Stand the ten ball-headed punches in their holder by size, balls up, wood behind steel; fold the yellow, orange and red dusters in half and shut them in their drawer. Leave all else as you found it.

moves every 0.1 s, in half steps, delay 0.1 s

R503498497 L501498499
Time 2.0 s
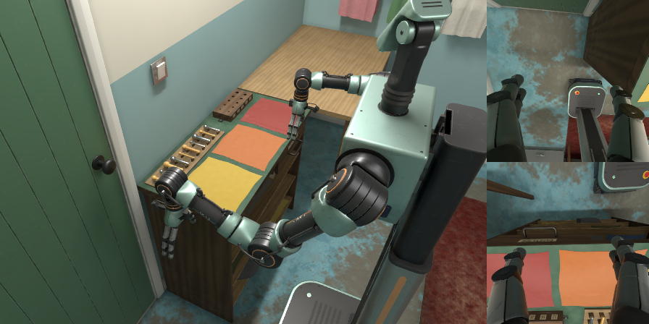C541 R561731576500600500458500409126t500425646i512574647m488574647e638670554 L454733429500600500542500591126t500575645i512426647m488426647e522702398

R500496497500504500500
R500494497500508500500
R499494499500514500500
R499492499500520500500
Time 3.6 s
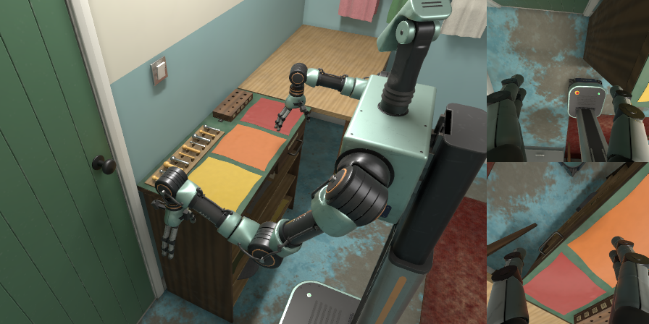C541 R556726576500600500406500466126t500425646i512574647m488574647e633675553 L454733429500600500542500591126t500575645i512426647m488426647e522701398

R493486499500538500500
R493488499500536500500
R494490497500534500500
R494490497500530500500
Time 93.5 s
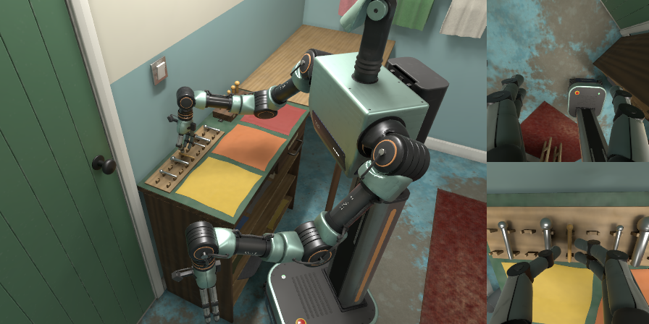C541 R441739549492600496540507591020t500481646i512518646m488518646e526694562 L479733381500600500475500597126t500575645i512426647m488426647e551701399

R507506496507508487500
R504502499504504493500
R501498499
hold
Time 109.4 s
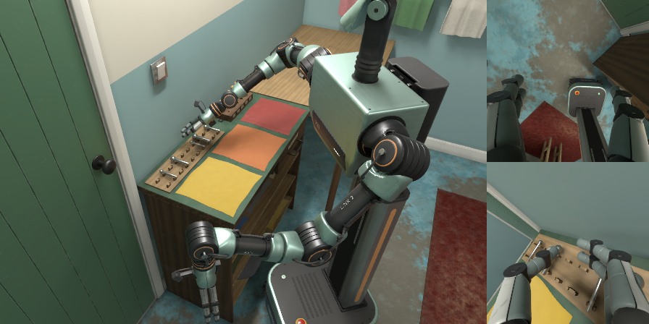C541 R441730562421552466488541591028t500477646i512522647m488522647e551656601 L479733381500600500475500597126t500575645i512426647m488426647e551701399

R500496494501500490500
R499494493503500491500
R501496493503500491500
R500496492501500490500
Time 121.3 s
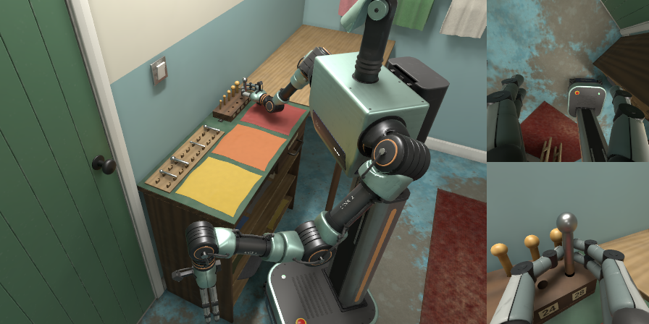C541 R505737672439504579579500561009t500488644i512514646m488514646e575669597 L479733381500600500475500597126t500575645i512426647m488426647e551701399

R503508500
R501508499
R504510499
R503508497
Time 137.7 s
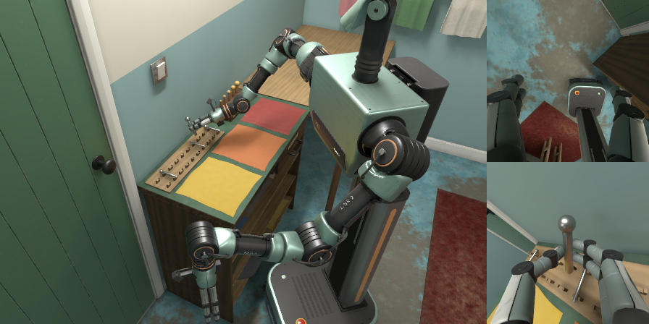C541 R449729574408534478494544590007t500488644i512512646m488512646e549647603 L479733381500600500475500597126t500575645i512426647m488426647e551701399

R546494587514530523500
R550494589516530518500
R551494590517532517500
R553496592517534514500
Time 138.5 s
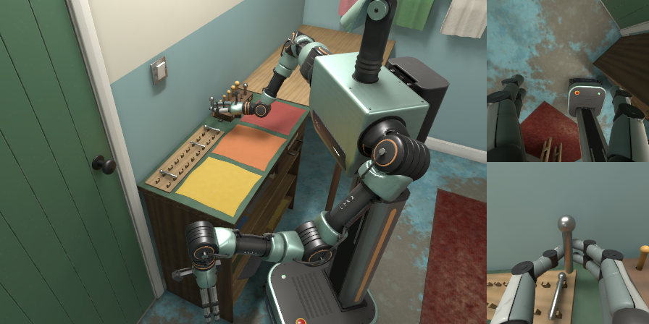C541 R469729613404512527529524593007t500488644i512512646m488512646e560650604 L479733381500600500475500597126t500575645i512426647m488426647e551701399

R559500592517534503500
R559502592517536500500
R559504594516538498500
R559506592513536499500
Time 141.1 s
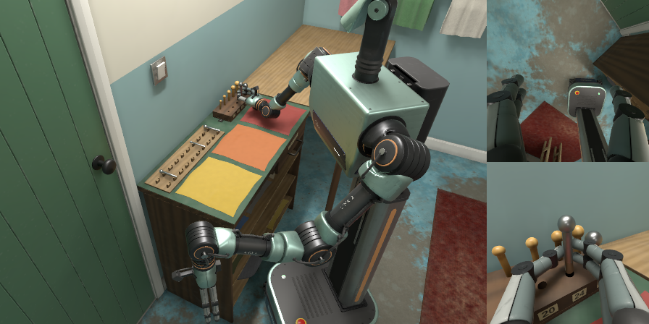C541 R500737662440502580580500560007t500488644i512512646m488512646e576670596 L479733381500600500475500597126t500575645i512426647m488426647e551701399

R501508499
R503508497
R503508497
R501506499
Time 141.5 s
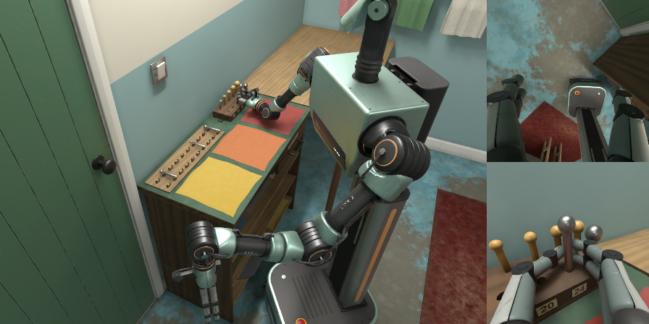C541 R500740662440502580580500560007t500488644i512512646m488512646e576674594 L479733381500600500475500597126t500575645i512426647m488426647e551701399

R501502499
R503500500
hold
hold
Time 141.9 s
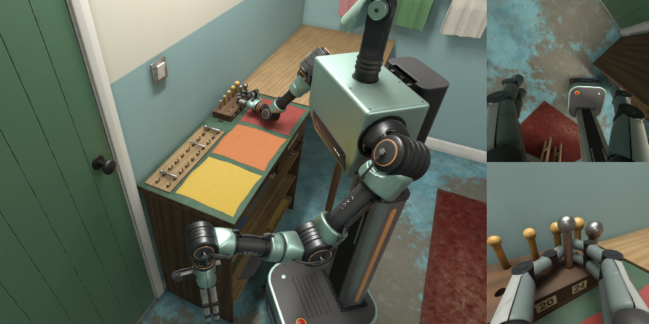C541 R500741662440502580580500560007t500488644i512512646m488512646e576675593 L479733381500600500475500597126t500575645i512426647m488426647e551701399

hold
Rt500511495i500489495m500489495
Rt500500499i500499500m500499500
Rt500499500i500501500m500501500
Rt500498500i500503500m500503500
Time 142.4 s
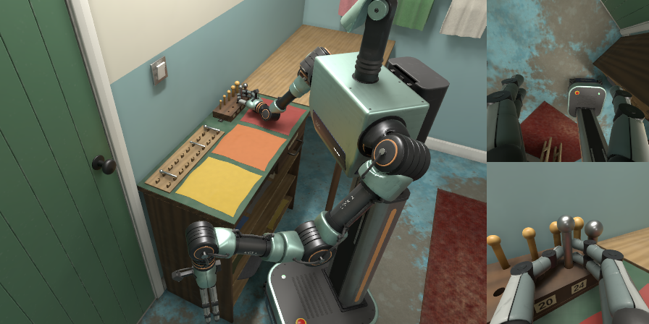C541 R500741662440502580580500560010t500486645i512513646m488513646e576675593 L479733381500600500475500597126t500575645i512426647m488426647e551701399

Rt500497500i500504500m500504500
Rt500493500i500508500m500507500
Rt500493500
Rm500505500
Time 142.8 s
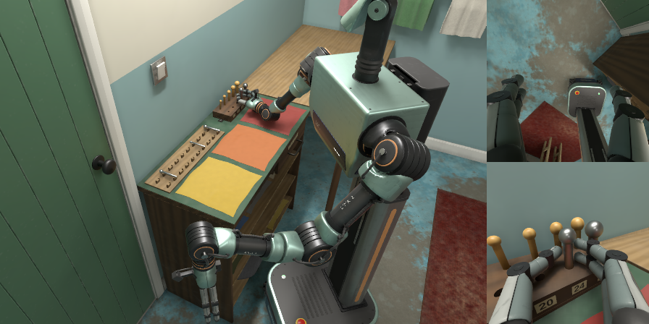C541 R500741662440502580580500560017t500482645i512517647m488517646e576675593 L479733381500600500475500597126t500575645i512426647m488426647e551701399

Rt500497501
hold
R504498496
R508496491
R513494487
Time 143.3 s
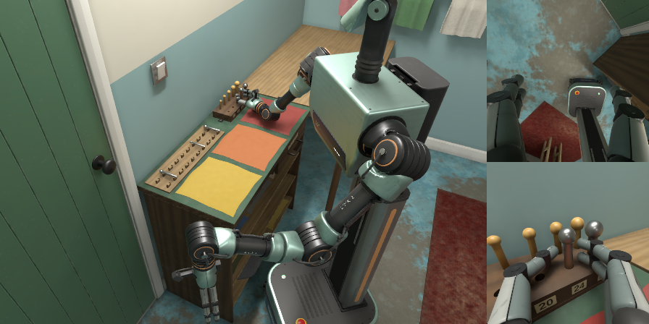C541 R500741662440502580580500560028t500477646i512522647m488522646e576675593 L479733381500600500475500597126t500575645i512426647m488426647e551701399

R515494482
R518494476
R521494476
R518492479
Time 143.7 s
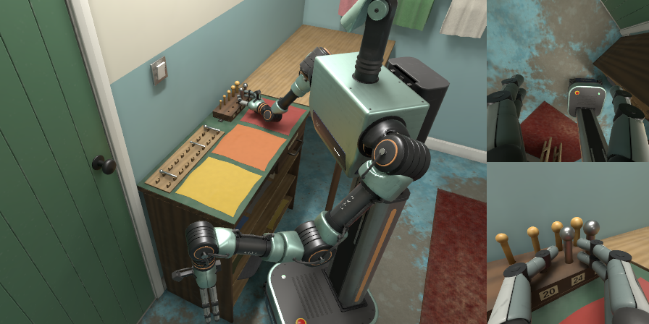C541 R503741659440502580580500560028t500477646i512522647m488522646e578673594 L479733381500600500475500597126t500575645i512426647m488426647e551701399

R513494484
R508496489
hold
hold
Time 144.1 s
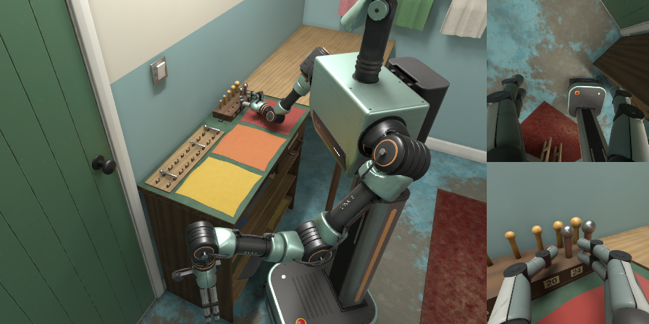C541 R505740655440502580580500560028t500477646i512522647m488522646e580671595 L479733381500600500475500597126t500575645i512426647m488426647e551701399

hold
R496492487500494500500t500503499i500498500m500499500
R487486473500488503500t500508498i500494499m500495499
R479482456500482503500t500503499i500498499m500498499
R469478444499478501500t500507498i500494499m500494499
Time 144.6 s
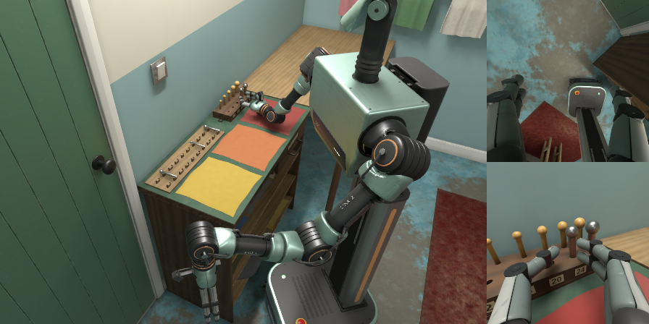C541 R504739653437502577577500563023t500480645i512520646m488521646e580670595 L479733381500600500475500597126t500575645i512426647m488426647e551701399

R459476428497470500500t500497501i500502501m500501501
R449474415497464500500i500502501
R446476413496462499500
R441478411494462500500
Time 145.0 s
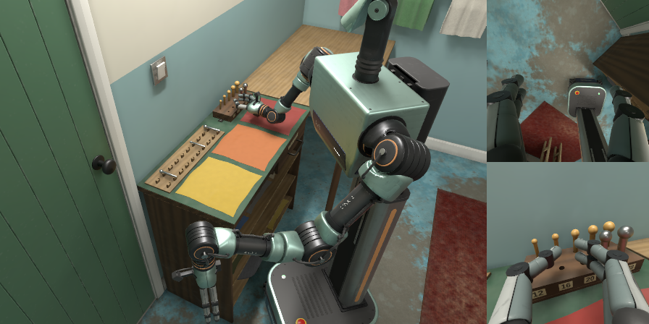C541 R495735639423502564564502577021t500481645i512519646m488519646e579664598 L479733381500600500475500597126t500575645i512426647m488426647e551701399

R440482413493464499500
R440486413491464497500
R439488411490462496500
R437490413490462496500
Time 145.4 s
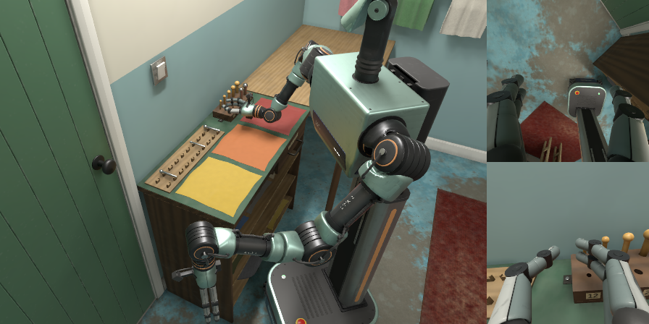C541 R482732620409506541542505591023t500479645i512520647m488520647e573659601 L479733381500600500475500597126t500575645i512426647m488426647e551701399

R436492411489462494500
R436494411487464490500
R437494413486466489500
R439494414487466487500
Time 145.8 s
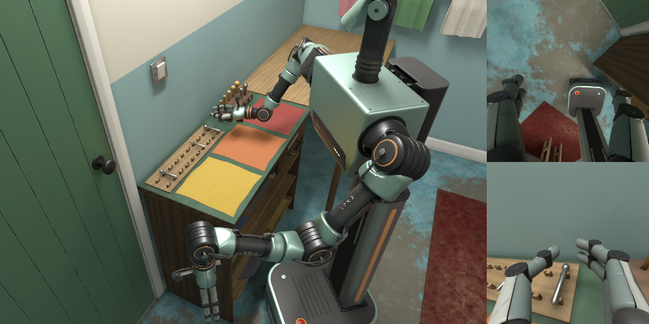C541 R468731602402513516517512598023t500479645i512520647m488520647e567656602 L479733381500600500475500597126t500575645i512426647m488426647e551701399

R440496413487466485500
R442496414489466480500
R446494418489470477500
R450494423490472476500
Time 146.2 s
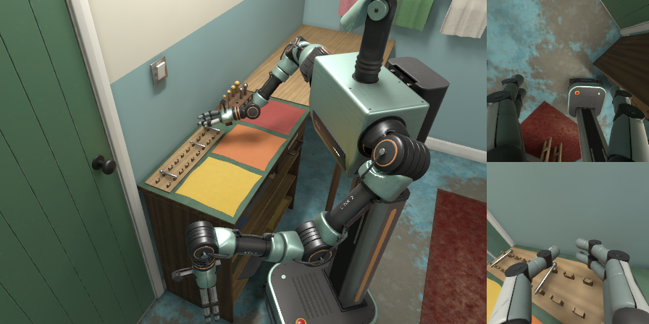C541 R454731584403524491496520598023t500479645i512520647m488520647e560656603 L479733381500600500475500597126t500575645i512426647m488426647e551701399

R454494424490474470500
R463494435494480469500
R474494452496486473500
R486494466498490479500
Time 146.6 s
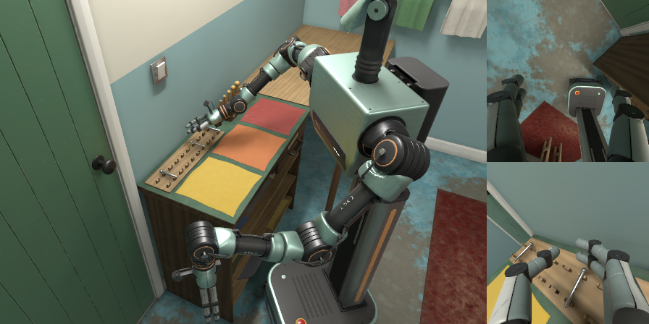C541 R444731569413540473484529594023t500479645i512520647m488520647e554656602 L479733381500600500475500597126t500575645i512426647m488426647e551701399

R493494470497492480500
R494494475498494482500
R493496482501498476500
R493494484507500467500
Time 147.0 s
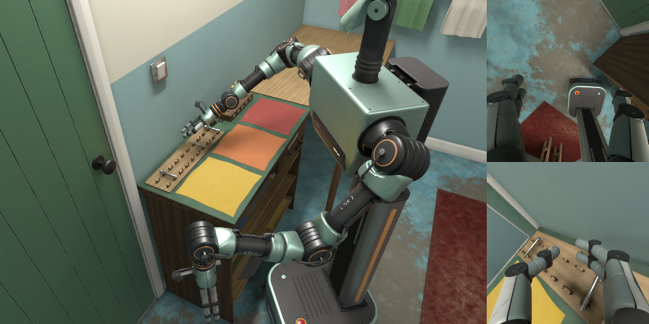C541 R442731563420551467483533593023t500479645i512520647m488520647e551657601 L479733381500600500475500597126t500575645i512426647m488426647e551701399

R497492492508504463500
R507494499508504463500
R516498510508506463500
R521500518511510463500
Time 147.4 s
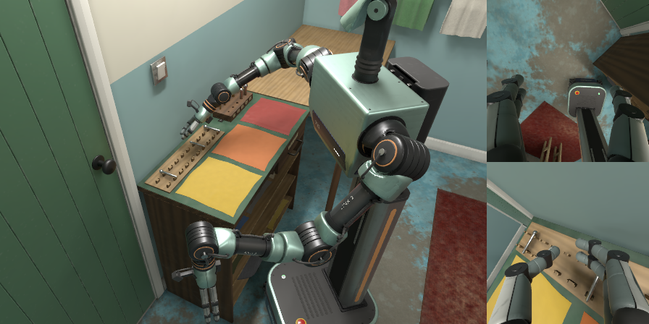C541 R441731561436571470492533594023t500479645i512520647m488520647e548657601 L479733381500600500475500597126t500575645i512426647m488426647e551701399

R528502528511512463500
R533504535511514463500
R536508544511516466500
R538510552513516467500
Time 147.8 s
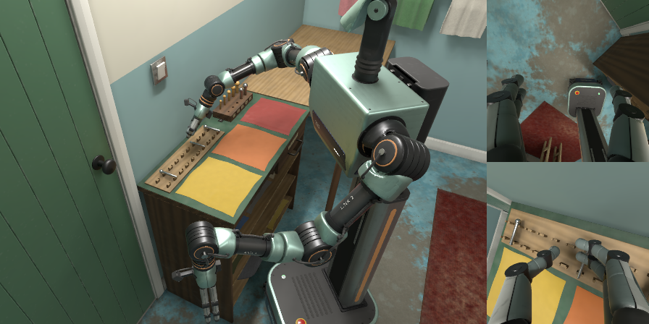C541 R445732565452585478505527596023t500479645i512520647m488520647e545657600 L479733381500600500475500597126t500575645i512426647m488426647e551701399

R541512561511518466500
R543512565511518466500
R547516569510520467500
R550518575510522467500
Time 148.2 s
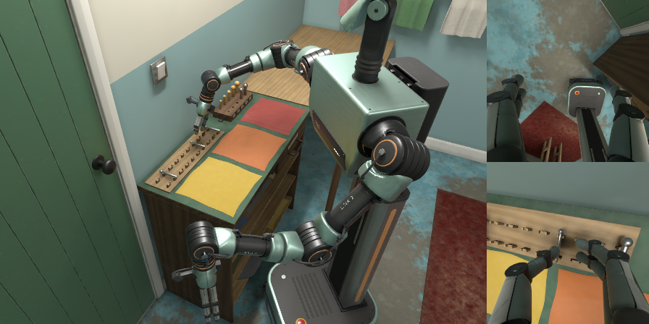C541 R454736578475596491524516596023t500479645i512520647m488520647e544657599 L479733381500600500475500597126t500575645i512426647m488426647e551701399

R547516572508522472500
R540514562508518477500
R533510549506514483500
R526506534504510487500
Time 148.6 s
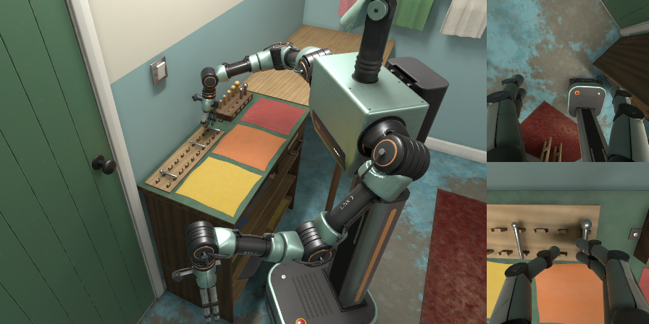C541 R463740593494600498540504592023t500479645i512520647m488520647e544659599 L479733381500600500475500597126t500575645i512426647m488426647e551701399

R517502520
hold
hold
R503496500500500500500
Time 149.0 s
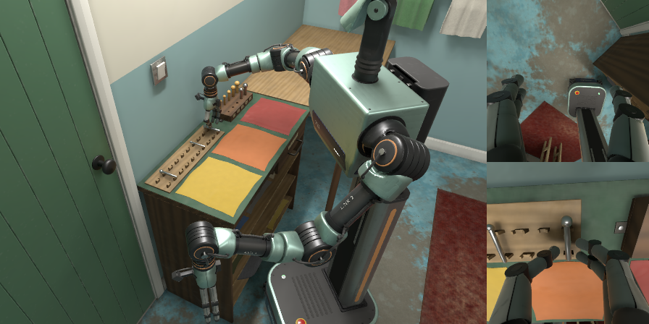C541 R467741598500600500544500590023t500479645i512520647m488520647e544660598 L479733381500600500475500597126t500575645i512426647m488426647e551701399

hold
hold
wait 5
R503502497
R503508497
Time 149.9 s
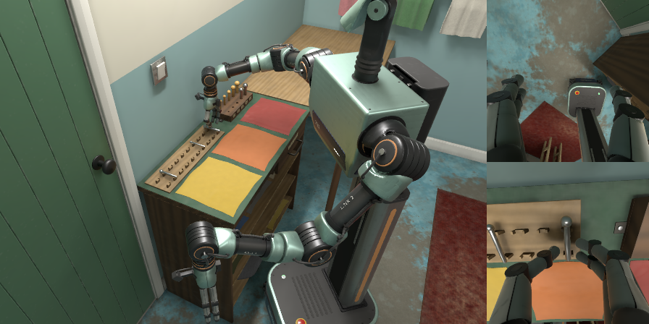C541 R467741598500600500544500590023t500479645i512520647m488520647e544660598 L479733381500600500475500597126t500575645i512426647m488426647e551701399

R503514500
R503520500
R504522499
R503522497
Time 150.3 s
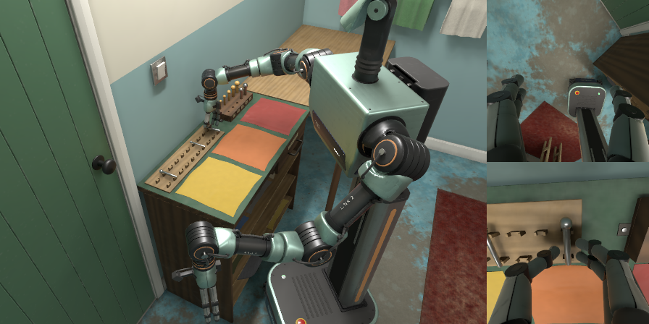C541 R467745598500600500544500590023t500479645i512520647m488520647e544665597 L479733381500600500475500597126t500575645i512426647m488426647e551701399

R501518499
R503512497
R503504497
hold
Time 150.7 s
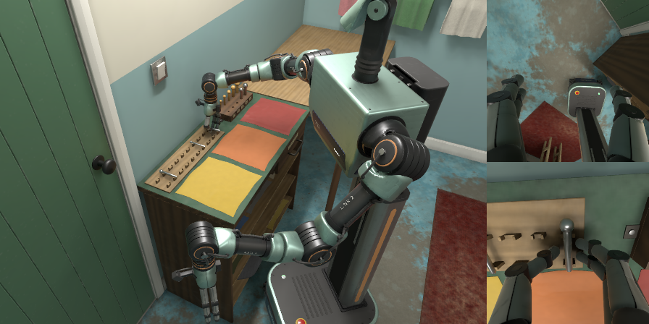C541 R467749598500600500544500590023t500479645i512520647m488520647e544669594 L479733381500600500475500597126t500575645i512426647m488426647e551701399

hold
Rt500504500i500496500m500496500
Rt500505500i500495500m500495500
Rt500505500i500495500m500495500
Rt500505500i500495500m500495500
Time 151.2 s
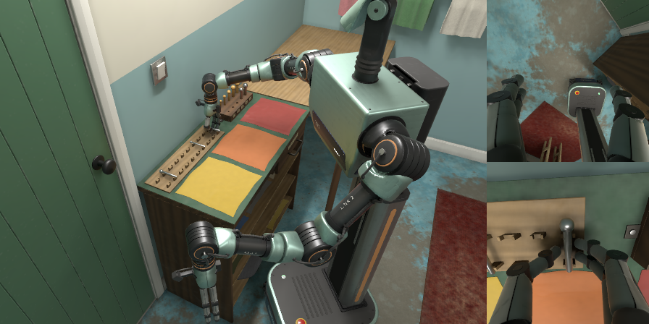C541 R467749598500600500544500590018t500482645i512517647m488517647e544670594 L479733381500600500475500597126t500575645i512426647m488426647e551701399

Rt500505500i500495500m500495500
Rt500505500i500495500m500495500
Rt500501500i500499500m500499500
Rt500508496i500493497m500493497
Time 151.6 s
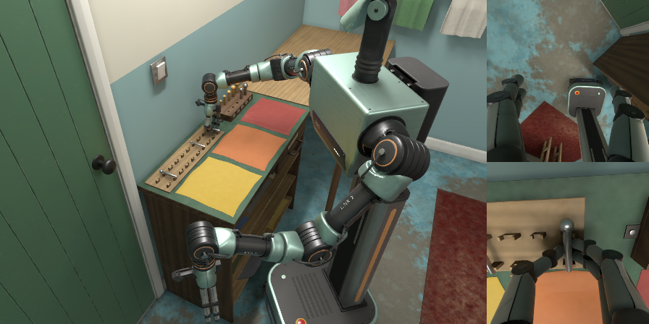C541 R467749598500600500544500590009t500487646i512513647m488513647e544670594 L479733381500600500475500597126t500575645i512426647m488426647e551701399

Rt500517492i500487494m500487494
Rt500522488i500482491m500482491
hold
Ri500482492m500482492
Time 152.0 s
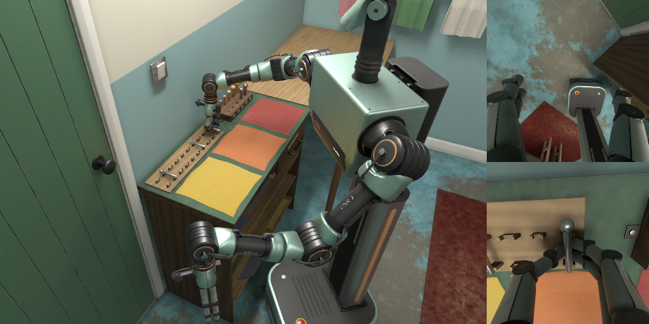C541 R467749598500600500544500590006t500489645i512512646m488511646e544670594 L479733381500600500475500597126t500575645i512426647m488426647e551701399

hold
hold
R503490500
R503482500
R504472499
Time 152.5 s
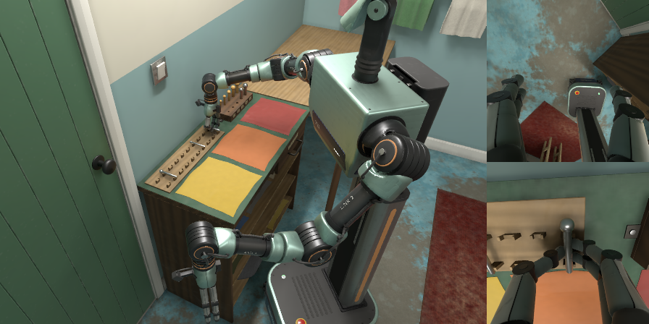C541 R467749598500600500544500590005t500489644i512511646m488511646e544669595 L479733381500600500475500597126t500575645i512426647m488426647e551701399

R501468493
R493464476497496506500
R480464452492492514500
R468466429489488523500
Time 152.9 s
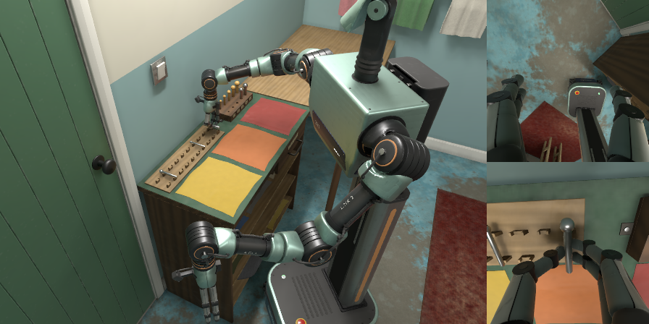C541 R466743596499600499543501590005t500489644i512511646m488511646e544664597 L479733381500600500475500597126t500575645i512426647m488426647e551701399

R460470415485484527500
R458474411483484531500
R460476415482486533500
R463476421482486533500
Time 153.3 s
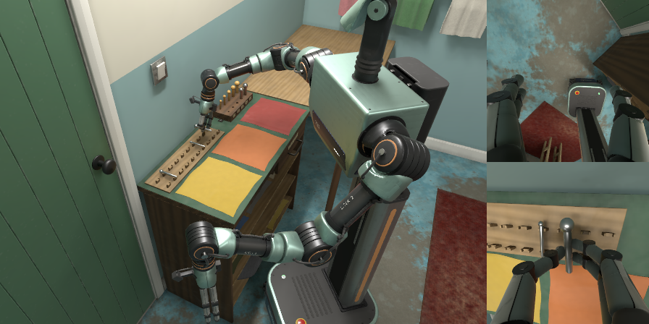C541 R458738582484598491534514593005t500489644i512512646m488511646e544659599 L479733381500600500475500597126t500575645i512426647m488426647e551701399

R463478430482486535500
R467480439482490535500
R470484448483492534500
R474486458485492535500
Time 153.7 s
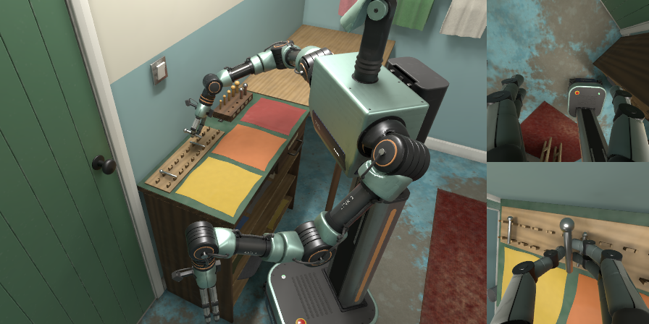C541 R448734565460588475518534592005t500489644i512512646m488511646e545658600 L479733381500600500475500597126t500575645i512426647m488426647e551701399

R479488465485494538500
R484490476487496538500
R490492485489498537500
R496492496490502538500
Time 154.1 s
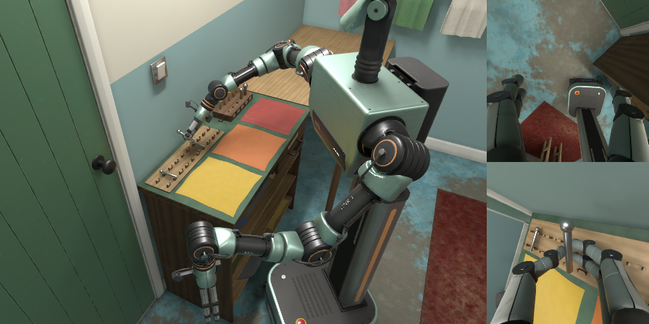C541 R443731559443575466506545589005t500489644i512512646m488511646e547658600 L479733381500600500475500597126t500575645i512426647m488426647e551701399

R501492504492504540500
R507492513495506534500
R510494524499510530500
R514494531502514530500
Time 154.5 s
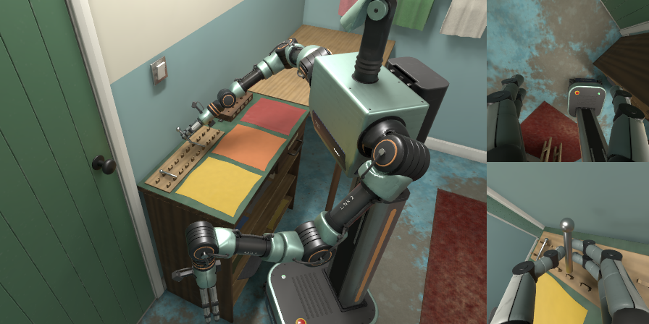C541 R442730559424554464494550587005t500489644i512512646m488511646e551657601 L479733381500600500475500597126t500575645i512426647m488426647e551701399

R520494542506518531500
R526494554509522531500
R530494563510524530500t500520490i500481491
R536494572511526525500
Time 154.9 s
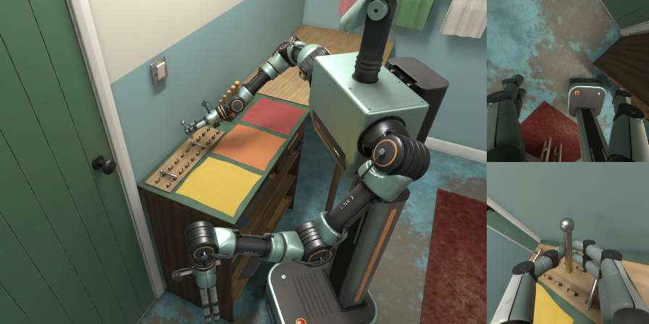C541 R445729568411538475494545589005t500489644i512512646m488511646e554655602 L479733381500600500475500597126t500575645i512426647m488426647e551701399

R537494576514528523500
R539494578516530521500
R543496582516532518500
R547496583517532514500
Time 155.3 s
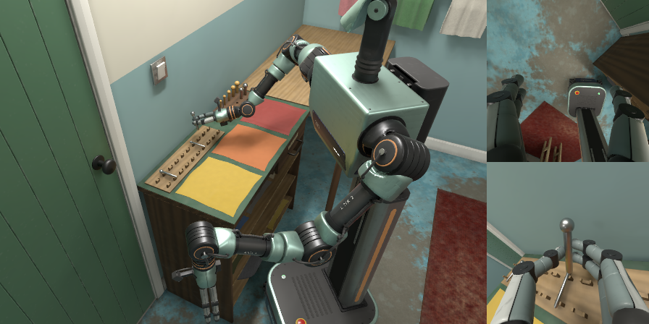C541 R451729581403525493503537593005t500489644i512512646m488511646e558654603 L479733381500600500475500597126t500575645i512426647m488426647e551701399

R549496585517534511500
R550496586517534508500
R553498586517536508500
R553500586517536506500
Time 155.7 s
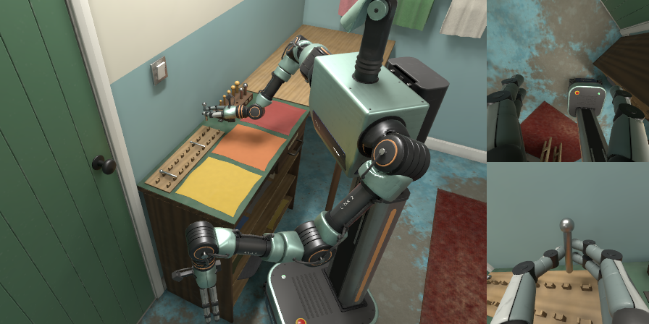C541 R462728602403515522525526593005t500489644i512512646m488511646e562654603 L479733381500600500475500597126t500575645i512426647m488426647e551701399

R557502590517536503500
R559502589517536500500
R560504590517536500500
R560506590516536498500
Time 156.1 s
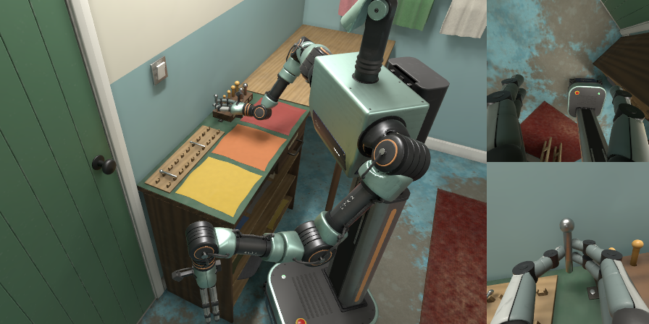C541 R473729621412509546547516587005t500489644i512511646m488511646e567656602 L479733381500600500475500597126t500575645i512426647m488426647e551701399

R561506589514536497500
R563508587514538497500
R563510587514538494500
R557512576511532494500
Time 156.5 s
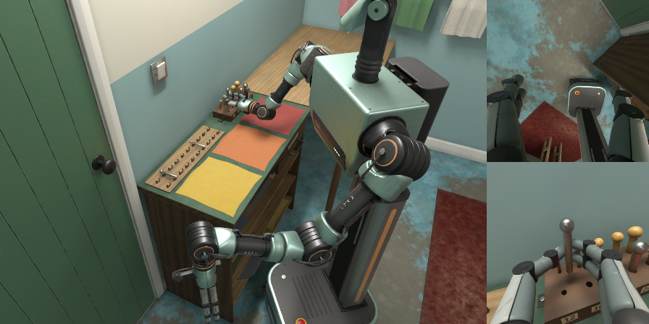C541 R486731640426505567568506573005t500489644i512511646m488511646e571661601 L479733381500600500475500597126t500575645i512426647m488426647e551701399

R540514554507522496500
R523516528504514499500
R509514508
R503510500
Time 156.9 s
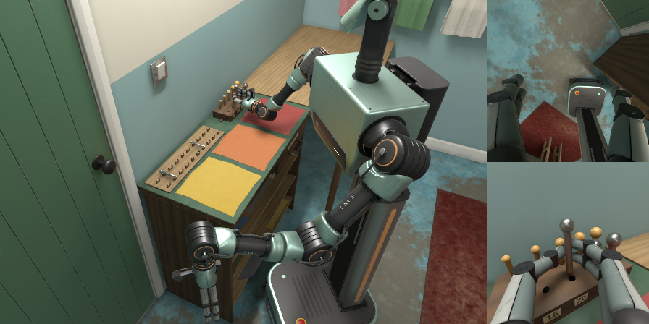C541 R495735652439503579579500561005t500489644i512511646m488511646e574667598 L479733381500600500475500597126t500575645i512426647m488426647e551701399

R503504497
hold
hold
R501496499
